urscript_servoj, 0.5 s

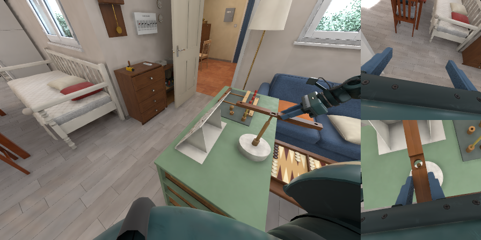R joints 44 97 -53 72 -47 70 -73, 403 -598 289, 46 39 -80, 65 -76 0, 30. L joints 57 127 -9 141 -93 86 73, 280 443 555, 64 59 -50, 68 -73 0, 110. Torso joints 435. Base. Head -16 40. Camera 111 -23 622, 74 -21 -64, -27 -96 0
servoj([0.7760, 1.6956, -0.9225, 1.2521, -0.8265, 1.2203, -1.2729]) # right
rq_move(187) # right
servoj([0.9972, 2.2221, -0.1582, 2.4675, -1.6274, 1.5043, 1.2738]) # left
rq_move(0) # left
set_torso([0.435])
set_base([0.000, 0.000, 0.0000])
set_head([-0.2720, 0.6987])

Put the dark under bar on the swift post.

servoj([0.7303, 1.6726, -1.0129, 1.2441, -0.7557, 1.1159, -1.3628]) # right
rq_move(255) # right
servoj([0.9984, 2.2221, -0.1596, 2.4678, -1.6278, 1.5043, 1.2734]) # left
set_base([0.000, 0.000, 0.0001])
set_head([-0.2700, 0.6974])
